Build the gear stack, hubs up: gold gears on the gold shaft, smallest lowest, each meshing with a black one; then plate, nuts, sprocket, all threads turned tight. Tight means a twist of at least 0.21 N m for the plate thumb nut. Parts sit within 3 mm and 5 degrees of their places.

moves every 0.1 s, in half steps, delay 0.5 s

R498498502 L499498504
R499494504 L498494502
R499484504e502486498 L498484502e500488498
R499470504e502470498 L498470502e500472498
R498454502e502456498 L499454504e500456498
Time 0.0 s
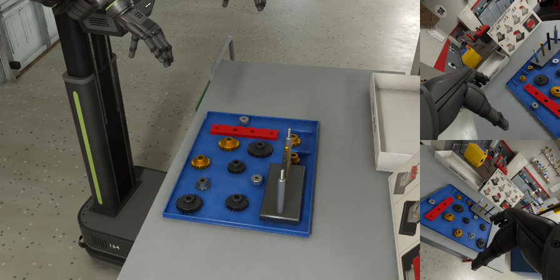C535 R462616504500600500593500463081t513490603i518589604m503590605r489590602l476588586e366568524 L519609563500600500407500537081t513510603i518411604m503410605r489410602l476412586e497552647

R498442502e502452498 L499442504e500450500
R498436502e502450498 L499438504e500448500
R498440502e502448500 L499440504e500448498
R498446502e502450500 L499446504e500450498
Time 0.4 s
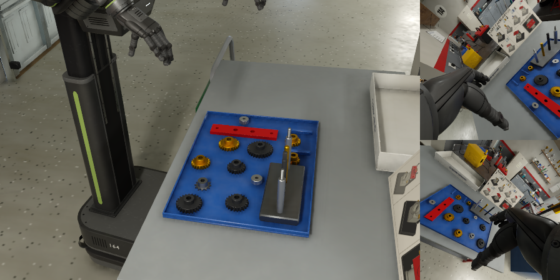C535 R462614504500600500593500463081t513490603i518589604m503590605r489590602l476588586e366567524 L519607562500600500407500537081t513510603i518411604m503410605r489410602l476412586e497551647

R499448504e502452500 L498450502e500452498
R499450504e502454498 L498452502e500454498
R499452504e502454498 L498452502e500454498
R498452502e502452498 L499452504e500454498
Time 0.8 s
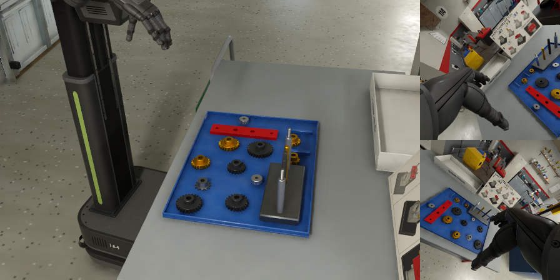C535 R462604504500600500593500463081t513490603i518589604m503590605r489590602l476588586e366559524 L519597563500600500407500537081t513510603i518411604m503410605r489410602l476412586e497542647

R498452502e502452498 L499452504e502454498
R498450502e502452498 L499450504e500452498
R499452504e502452498 L499454504e502454498
R499462504e502452498 L498462502e501456496
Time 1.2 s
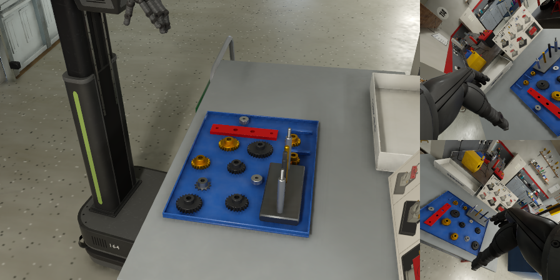C535 R462595504500600500593500463081t513490603i518589604m503590605r489590602l476588586e366550524 L519588562500600500407500537081t513510603i518411604m503410605r489410602l476412586e497533647

R499478504e502468498 L498478502e501470496
hold
hold
hold
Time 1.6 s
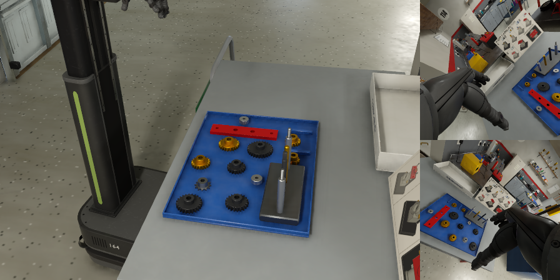C535 R462586504500600500593500463081t513490603i518589604m503590605r489590602l476588586e366541524 L519579563500600500407500537081t513510603i518411604m503410605r489410602l476412586e497524647

L499496504
hold
hold
B502495504
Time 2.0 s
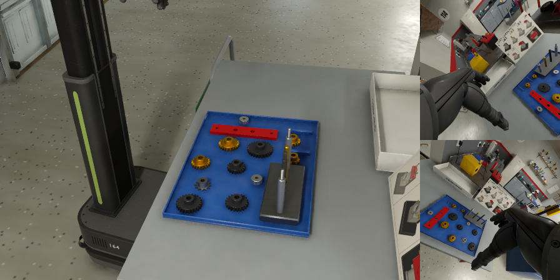C535 R462583504500600500593500463081t513490603i518589604m503590605r489590602l476588586e366534523 L519575562500600500407500537081t513510603i518411604m503410605r489410602l476412586e497518647

B508484514
B514472525
B519463532
B521459535
B520461534
B516468528
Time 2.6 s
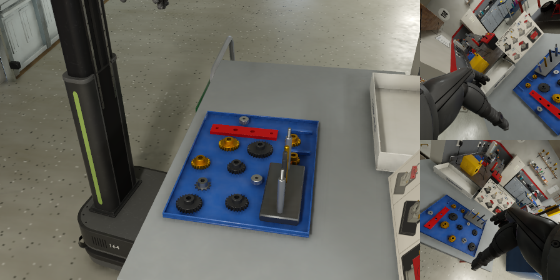C535 R463582504500600500593500464081t513490603i518589604m503590605r489590602l476588586e367535522 L519575563500600500407500536081t513510603i518411604m503410605r489410602l476412586e497518647

B510480518
hold
hold
R494492511
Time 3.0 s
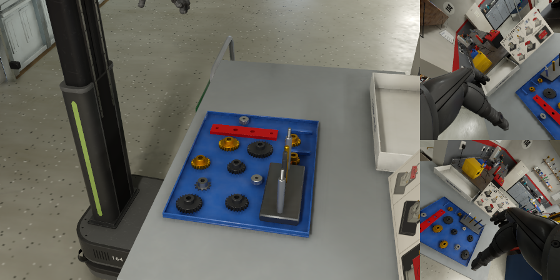C535 R476583492500600500596500472081t513490603i518589604m503590605r489590602l476588586e379535502 L527575556500600500404500528081t513510603i518411604m503410605r489410602l476412586e497518638

hold
hold
hold
hold
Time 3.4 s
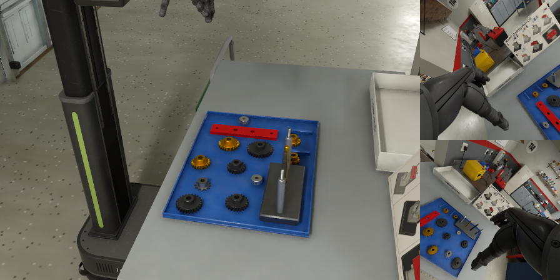C535 R486583485500600501598500478081t513490603i518589604m503590605r489590602l476588586e387534491 L533576551500600500402500522081t513510603i518411604m503410605r489410602l476412586e498518634

hold
hold
hold
hold
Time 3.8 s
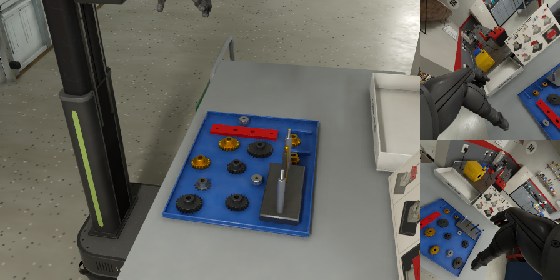C535 R485582487500600500598500478081t513490603i518589604m503590605r489590602l476588586e387535490 L532575553500600500403500522081t513510603i518411604m503410605r489410602l476412586e498518632

hold
hold
Rr500497501
Ri501500500m501500500r500480500l501490505
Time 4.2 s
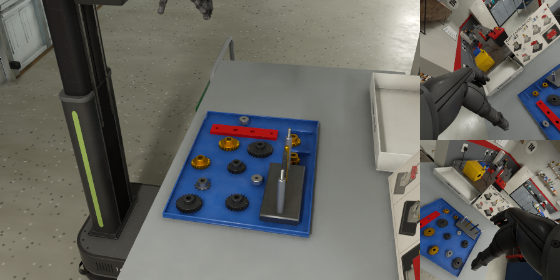C535 R485582486500600500598500478081t513490603i518589604m503590605r489590602l476588586e387534491 L532575552500600500402500522081t513510603i518411604m503410605r489410602l476412586e498518633

Ri502500500r501451484l504464503
Rm502500500r502450462l506447484
Rr502468457l505458462
Rr501491472l502482463
